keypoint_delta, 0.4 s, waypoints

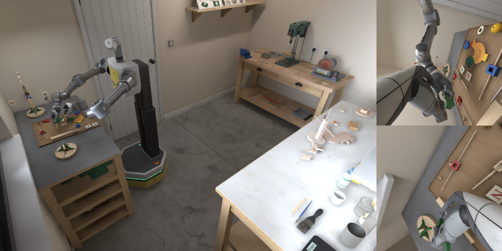R -1091 1064 1514, 54 12 -83, -45 87 -17, 13, tips 16 30 122, 18 70 124, 7 48 67, -11 47 60. L -1015 1023 1539, -68 70 -24, 53 23 -82, 10, tips 17 -32 122, 18 -70 124, 7 -47 80, -11 -43 71. Base. Camera 2081, 0 59 81, 100 0 0

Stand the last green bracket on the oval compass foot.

R509500493496500499508477501t501511497i501490496m500500500r500499500 L500500500498499503503501496t500500500i500501500m500500500r500499499 B500500500
